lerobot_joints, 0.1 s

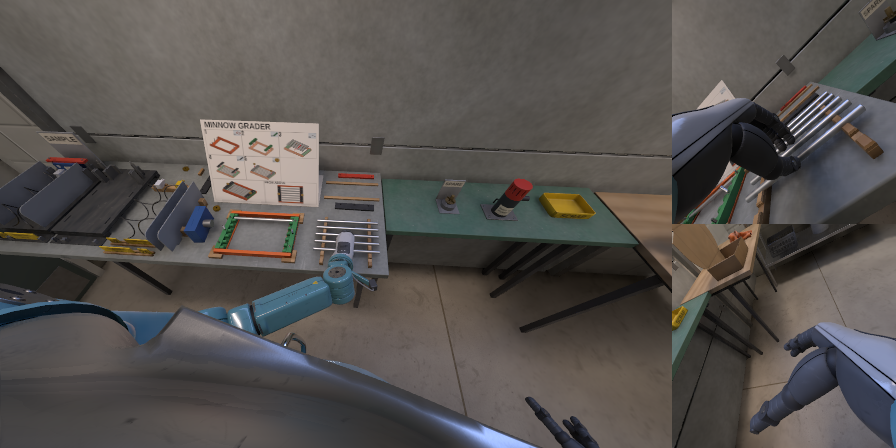R joints -30 73 -52 123 -45 -73 -136, 212 -399 922, 84 22 -49, 0 -91 -42, 96, tips 15 -12 123, 21 106 124, 4 106 125. L joints 11 11 -48 87 -47 -62 80, 474 114 890, 42 11 -90, -87 -23 -44, 18, tips 15 -30 124, 24 -63 125, 6 -64 125. Torso joints 461. Base. Head 18 52. Camera 99 24 1511, 58 19 -79, 32 -95 0
{"right_j1.pos": -29.8, "right_j2.pos": 72.9, "right_j3.pos": -52.1, "right_j4.pos": 123.2, "right_j5.pos": -44.7, "right_j6.pos": -73.0, "right_j7.pos": -135.6, "right_grip.pos": 100, "right_thumb_x.pos": 15.0, "right_thumb_y.pos": -12.0, "right_thumb_z.pos": 123.1, "right_index_x.pos": 21.2, "right_index_y.pos": 105.6, "right_index_z.pos": 124.3, "right_middle_x.pos": 4.0, "right_middle_y.pos": 106.3, "right_middle_z.pos": 125.3, "left_j1.pos": 11.4, "left_j2.pos": 10.7, "left_j3.pos": -47.7, "left_j4.pos": 87.2, "left_j5.pos": -47.5, "left_j6.pos": -62.2, "left_j7.pos": 79.7, "left_grip.pos": 19, "left_thumb_x.pos": 14.9, "left_thumb_y.pos": -30.3, "left_thumb_z.pos": 124.4, "left_index_x.pos": 24.0, "left_index_y.pos": -62.9, "left_index_z.pos": 125.0, "left_middle_x.pos": 6.2, "left_middle_y.pos": -63.6, "left_middle_z.pos": 125.1, "t1.pos": 460.9, "forward.pos": 0.0, "left.pos": 0.0, "turn_left.pos": 0.0, "pan.pos": 18.5, "tilt.pos": 52.1}

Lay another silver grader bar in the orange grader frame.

{"right_j1.pos": -29.8, "right_j2.pos": 72.8, "right_j3.pos": -52.2, "right_j4.pos": 123.0, "right_j5.pos": -44.7, "right_j6.pos": -72.9, "right_j7.pos": -135.6, "right_grip.pos": 100, "right_thumb_x.pos": 15.0, "right_thumb_y.pos": -12.0, "right_thumb_z.pos": 123.1, "right_index_x.pos": 21.2, "right_index_y.pos": 105.6, "right_index_z.pos": 124.3, "right_middle_x.pos": 4.0, "right_middle_y.pos": 106.3, "right_middle_z.pos": 125.3, "left_j1.pos": 12.2, "left_j2.pos": 10.8, "left_j3.pos": -48.8, "left_j4.pos": 83.6, "left_j5.pos": -48.3, "left_j6.pos": -60.3, "left_j7.pos": 82.8, "left_grip.pos": 19, "left_thumb_x.pos": 15.1, "left_thumb_y.pos": -29.5, "left_thumb_z.pos": 124.3, "left_index_x.pos": 24.3, "left_index_y.pos": -62.3, "left_index_z.pos": 125.3, "left_middle_x.pos": 6.2, "left_middle_y.pos": -63.5, "left_middle_z.pos": 125.4, "t1.pos": 461.4, "forward.pos": 0.2, "left.pos": 0.2, "turn_left.pos": 0.0, "pan.pos": 18.4, "tilt.pos": 52.1}
